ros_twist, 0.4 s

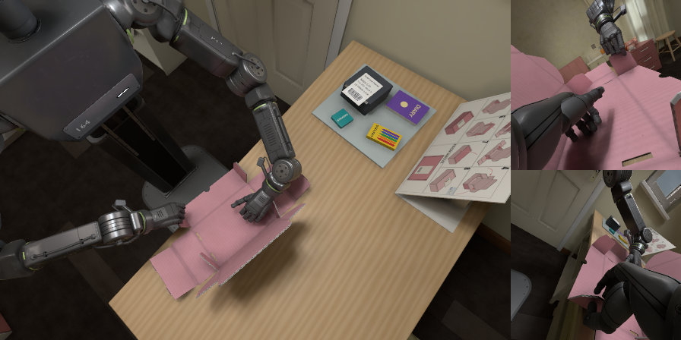R 305 -85 830, 3 7 -100, 31 95 7, 7, tips 14 24 91, 15 51 92, 5 37 62, -8 34 56, -17 32 50. L 454 80 790, -17 -28 -94, -9 96 -27, 0, tips 56 -75 72, 19 -50 97, 4 -47 101, -10 -49 98, -25 -44 85. Base. Camera 656 -3 1669, -30 21 -93, 73 67 -8

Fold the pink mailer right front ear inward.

right_twist: {linear: {x: 0.000, y: 0.000, z: 0.000}, angular: {x: 0.00, y: 0.00, z: 0.00}}
right_gripper: {position: 0.001}
right_thumb: {thumb_x: 0.000, thumb_y: 0.008, thumb_z: -0.002}
right_index: {index_x: 0.004, index_y: -0.014, index_z: -0.002}
right_middle: {middle_x: 0.000, middle_y: 0.000, middle_z: 0.000}
right_ring: {ring_x: 0.000, ring_y: 0.000, ring_z: 0.000}
right_little: {little_x: 0.000, little_y: 0.000, little_z: 0.000}
left_twist: {linear: {x: 0.000, y: 0.000, z: 0.000}, angular: {x: 0.00, y: 0.00, z: 0.00}}
left_gripper: {position: 0.000}
left_thumb: {thumb_x: 0.000, thumb_y: 0.000, thumb_z: 0.000}
left_index: {index_x: 0.000, index_y: 0.000, index_z: 0.000}
left_middle: {middle_x: 0.000, middle_y: 0.000, middle_z: 0.000}
left_ring: {ring_x: 0.000, ring_y: 0.000, ring_z: 0.000}
left_little: {little_x: 0.000, little_y: 0.000, little_z: 0.000}
cmd_vel: {linear: {x: 0.000, y: 0.000}, angular: {z: 0.000}}
